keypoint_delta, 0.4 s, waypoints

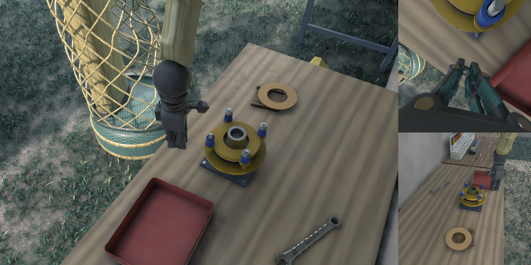R -63 717 566, 0 100 1, -13 1 -99, 13. Camera 815, 0 77 64, 100 0 0

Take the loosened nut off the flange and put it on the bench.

R485560503507500484493500515
